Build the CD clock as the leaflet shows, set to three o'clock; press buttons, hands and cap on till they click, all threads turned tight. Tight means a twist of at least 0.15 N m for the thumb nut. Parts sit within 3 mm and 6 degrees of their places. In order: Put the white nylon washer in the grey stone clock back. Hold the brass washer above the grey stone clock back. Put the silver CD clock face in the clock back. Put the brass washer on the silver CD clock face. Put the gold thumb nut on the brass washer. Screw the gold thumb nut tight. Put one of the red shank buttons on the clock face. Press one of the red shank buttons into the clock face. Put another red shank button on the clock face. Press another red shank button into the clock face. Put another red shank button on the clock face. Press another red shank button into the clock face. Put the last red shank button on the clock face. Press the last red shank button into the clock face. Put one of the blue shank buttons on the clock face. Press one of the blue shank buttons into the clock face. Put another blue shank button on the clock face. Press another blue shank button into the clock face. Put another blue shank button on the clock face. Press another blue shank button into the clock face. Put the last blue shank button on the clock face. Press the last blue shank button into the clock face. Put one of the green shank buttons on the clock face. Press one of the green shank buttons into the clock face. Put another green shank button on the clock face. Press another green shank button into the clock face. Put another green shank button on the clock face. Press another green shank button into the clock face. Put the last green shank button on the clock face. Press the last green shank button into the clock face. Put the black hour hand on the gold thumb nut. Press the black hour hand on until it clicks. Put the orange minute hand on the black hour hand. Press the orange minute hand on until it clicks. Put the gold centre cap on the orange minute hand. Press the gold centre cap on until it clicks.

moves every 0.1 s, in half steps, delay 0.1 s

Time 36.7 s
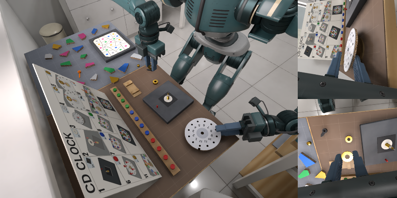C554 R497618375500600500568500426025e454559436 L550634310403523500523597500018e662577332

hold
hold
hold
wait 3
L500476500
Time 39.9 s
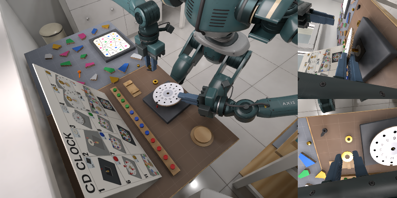C554 R497618375500600500568500426025e454559436 L522627344415523548520597489006e639587316

hold
L500504500500502500500
L502506501
L502510501
L500512500
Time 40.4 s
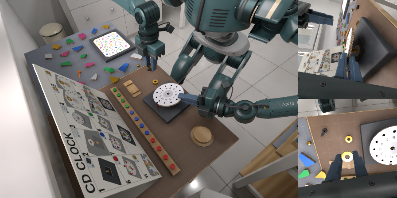C554 R497618375500600500568500426025e454559436 L522628344415523548520597489006e639587316

L500512500
L500508500
hold
hold
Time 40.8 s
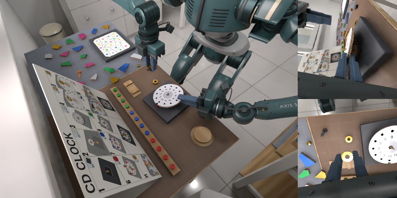C554 R497618375500600500568500426025e454559436 L522630344415522548520597489006e639588316

hold
L500500500500500500510
L499500502500500500523
L497500501
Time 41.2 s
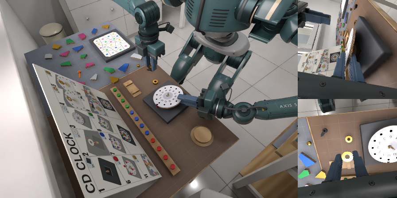C554 R497618375500600500568500426025e454559436 L522630344415523548520597489020e639588316

L497500501500500500524
L497500501
L497500501
hold
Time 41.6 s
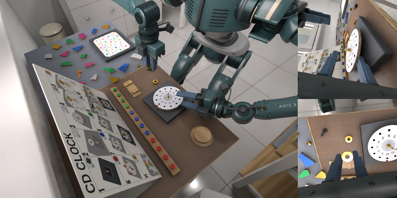C554 R497618375500600500568500426025e454559436 L522630344415523548520597489044e638588316

hold
L508500497
L517500492
L526500486
L530498483
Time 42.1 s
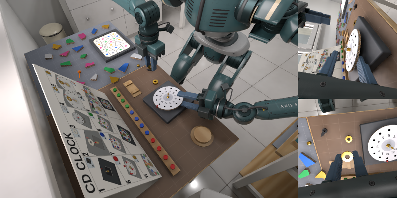C554 R497618375500600500568500426025e454559436 L524630343415523548520597489044e641587317

L530500483
L524500487
L514500493
hold
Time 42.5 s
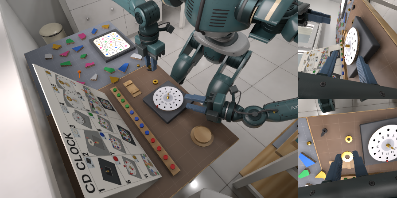C554 R497618375500600500568500426025e454559436 L530630339415523548520597489044e645586319

hold
hold
R516498474500502500500 L497498503480514511481
R531494446500506500500 L495494506460526519500
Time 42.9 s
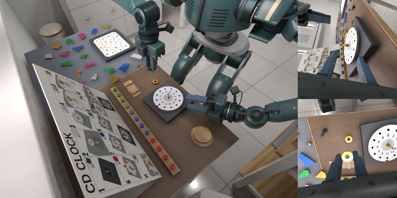C554 R497618374500600500567500426025e454559436 L530630340416523549519597488044e645586319

R545496424499508502500 L495494506451532526500
R549500415497512501500 L494496508447536529500
R549506415497512501500 L495500506445538530500
R545514426498512499500e554504434 L497502503443540529500
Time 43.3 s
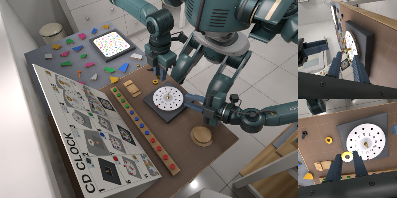C554 R508618356500600500561500421025e465559417 L528629341426528561487584447025e640587316

R532530449500510500500 L500504500442542531500
R516540470 L502506496440544532500
R506530487498502499500 L501510492438548531500e467496485
L502512486438550531500e467492485
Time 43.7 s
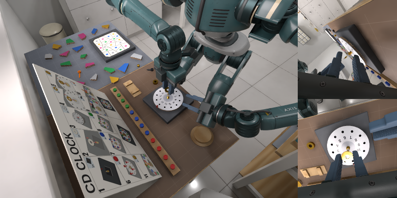C554 R512624348500600500557500418025e471562410 L529630341439541568450547427025e634587314

L503512479439552529500
L505514474440554526500
L505514465438556525500
L506512459439558523500
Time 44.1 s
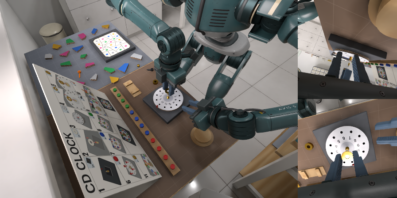C554 R512624348500600500557500418025e471562410 L529633335456561566417501444025e627586311

R500500500 L505508450441558519500
L506506443442560516500
L506500437443562514500e463480490
L504494432445560510500e465474491
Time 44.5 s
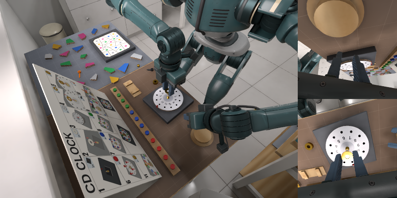C554 R512624348500600500557500418025e471562410 L531634323473582551404474492025e620583309

L506486424446560504500e462474492
L508480418445562499500e466472493
L507470416448560494500
L508464420454556490500
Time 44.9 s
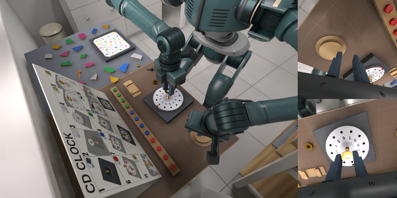C554 R512624348500600500557500418025e471562410 L532630306489597523413480544025e612577307

L507460426459548488500
L507462440466540489500
L503474464479524493500
hold
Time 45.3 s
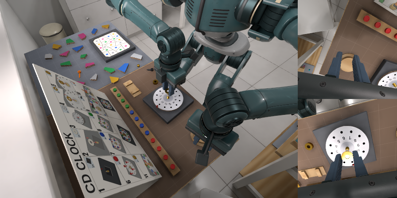C554 R512624348500600500557500418025e471562410 L533623293500600500429500570025e608572307

hold
hold
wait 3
L501502503
hold
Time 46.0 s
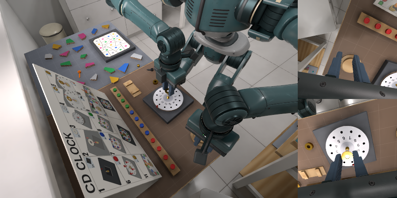C554 R512624348500600500557500418025e471562410 L533623293500600500429500570025e608572307

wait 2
R500502500
R502506501502502501500
R502516501
R500526500
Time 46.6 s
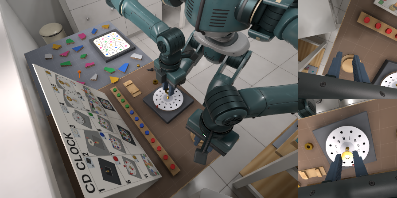C554 R513625348500600500557500418025e471563409 L533623293500600500429500570025e608572307

R500532500
R500530500
R500524500
R500516500
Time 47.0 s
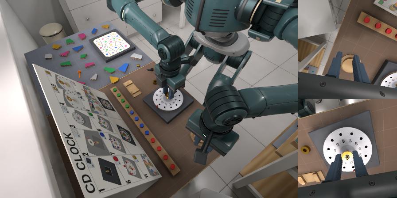C554 R512632348500600501557501418025e471566409 L533623293500600500429500570025e608572307

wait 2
R500500500
hold
R500502500
R500506500
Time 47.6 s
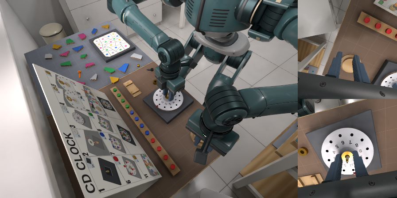C554 R512633348500600500557501418025e471567409 L533623293500600500429500570025e608572307

R500510500
R500508500
R500504500498500499510
R500500500498500499508
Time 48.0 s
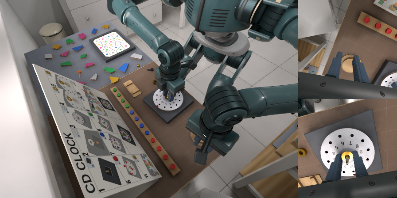C554 R512635348500600500557501418025e471567409 L533623293500600500429500570025e608572307

R500500500
hold
hold
hold
R500482500
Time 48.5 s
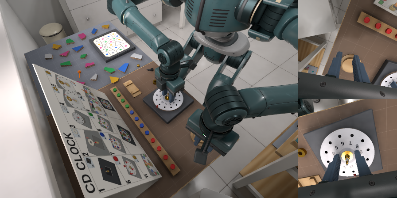C554 R512635348500600500556500417033e471567409 L533623293500600500429500570025e608572307

R500462500
R500448500
R498446504502500501503
R488456527
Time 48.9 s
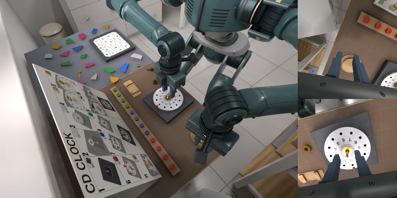C554 R512625348500600500557500418033e471563410 L533623293500600500429500570025e608572307

R475472555500500500500
R462486579
R457498590
R460512589e450496576
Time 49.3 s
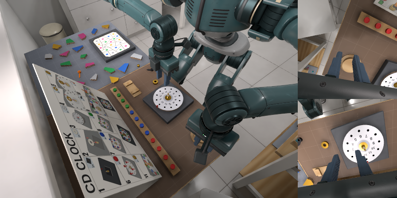C554 R506621363500600500557500418036e461560423 L533623293500600500429500570025e608572307

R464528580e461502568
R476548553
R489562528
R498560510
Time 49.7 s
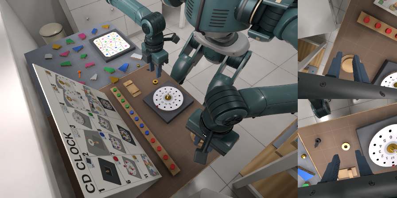C554 R500631375500600500557500418036e454563433 L533623293500600500429500570025e608572307

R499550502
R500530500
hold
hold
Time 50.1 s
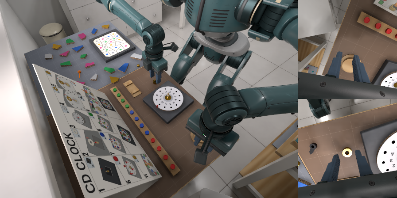C554 R500637376500600500557500418036e454567432 L533623293500600500429500570025e608572307

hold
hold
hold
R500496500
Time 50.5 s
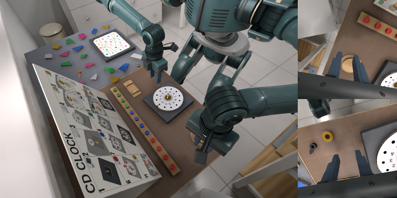C554 R500637376500600500557500418036e454566432 L533623293500600500429500570025e608572307

R502492505
R514488533
R523490561
R525502566498498499500
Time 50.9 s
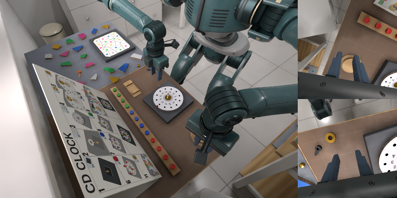C554 R503635382499600500557500418036e453565436 L533623293500600500429500570025e608572307

R521514551
R512514527
R504506511
hold
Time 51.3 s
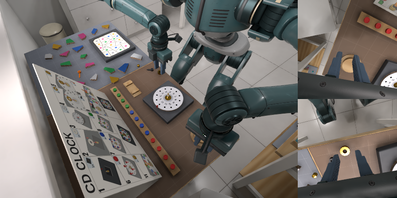C554 R506638389500600499557500418036e451566438 L533623293500600500429500570025e608572307

R500500500
R500502500
R502510505
R504520511503502499500
R503524508
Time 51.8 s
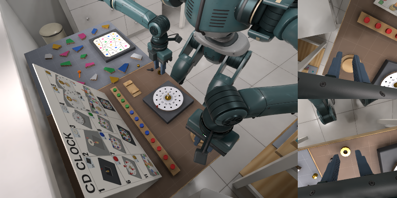C554 R506639390500600500557500418036e451567438 L533623293500600500429500570025e608572307

R501522503500500500500
hold
R500504500
Re500492500
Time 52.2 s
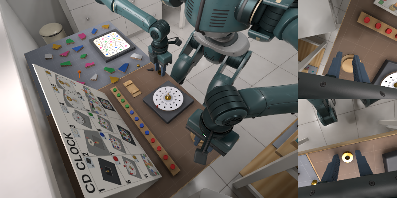C554 R506643391500600500557500418036e451569438 L533623293500600500429500570025e608572307

R500500500500500500479
hold
hold
hold
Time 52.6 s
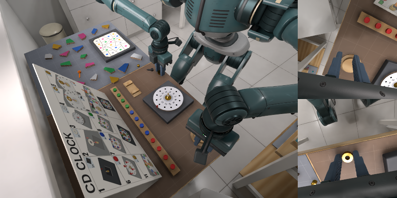C554 R506643391500600500557500418023e451568438 L533623293500600500429500570025e608572307

hold
hold
R500500500500500500490
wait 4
R500482500
R498460499500498500500
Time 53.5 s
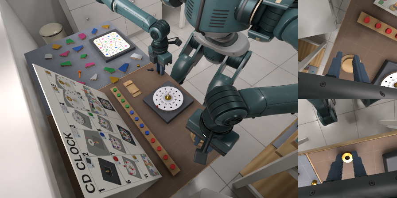C554 R506641391500600500557500418022e451568438 L533623293500600500429500570025e608572307

R499432497500484500500
R500414491500466500500
R506426452502448501500
R514450410502438501500
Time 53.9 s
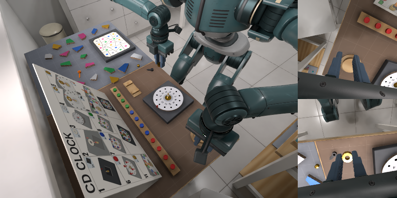C554 R506626387500600500574500433022e453560438 L533623294500600500429500570025e608572307

R518478383502434501500
R518494377500432500500
R520502384498438499500e552512418
R516504396498446499500
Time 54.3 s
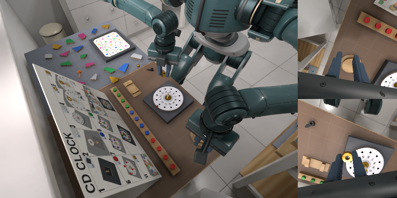C554 R510622362500600502597500475022e463562419 L533623293500600500429500570025e608572307

R512508415498456499500
R509510436498468499500
R505508465498482499500
R501504487
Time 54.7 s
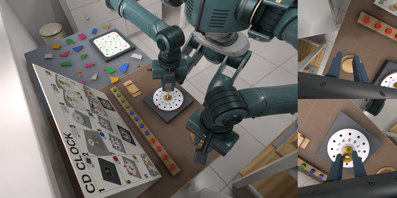C554 R513624348501600501600499499022e471564410 L533623293500600500429500570025e608572307

R499500497499500502500
R500500500
hold
hold
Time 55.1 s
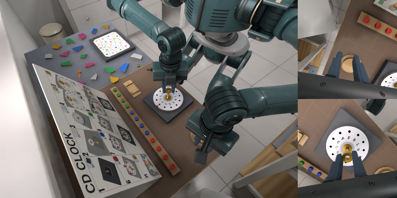C554 R513624348500600501600500499022e471564409 L533623293500600500429500570025e608572307

hold
R499502502
R497506501
R498516499498500499500
R500526500
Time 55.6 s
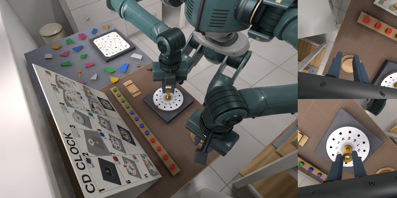C554 R512625348500600500600500499022e471565410 L533623293500600500429500570025e608572307

R502530501
R500528500
R500524500
R500518500
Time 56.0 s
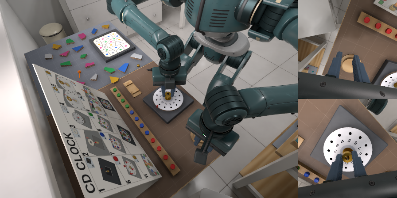C554 R512631348500600500600500499022e470568409 L533623293500600500429500570025e608572307

R500510500
R500504500
hold
hold
R500502500500546500500
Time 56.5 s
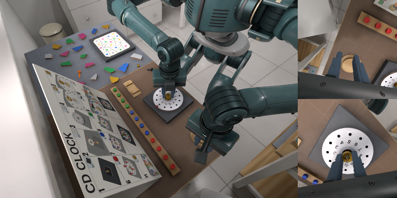C554 R512632348500600500600500499021e470569409 L533623293500600500429500570025e608572307

R500502500500592500500
R500502500500610500500
R500502500500612500500e503488499
R500502500500612500500
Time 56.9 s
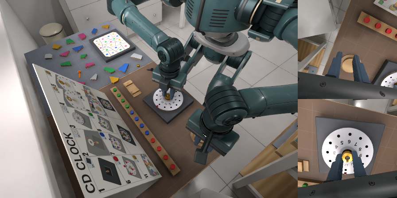C554 R512632348500600500574500433021e471567409 L533623293500600500429500570025e608572307

R500502500502614501500
R500502500502612501500
R500502500500612500500e506486496
R500502500500612500500
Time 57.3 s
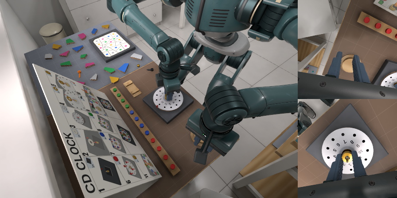C554 R512633348500600500500500400021e471565409 L533623293500600500429500570025e608572307

R500502500502612501500
R500502500502612501500
R500502500501612503500
R500502500499612502500
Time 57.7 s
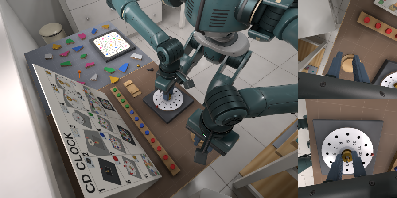C554 R512633348500600500426500433021e472562409 L533623293500600500429500570025e608572307

R500504500500612500500e508482497
R500504500500612500500
R500504500501612503500
R499504502502612501500
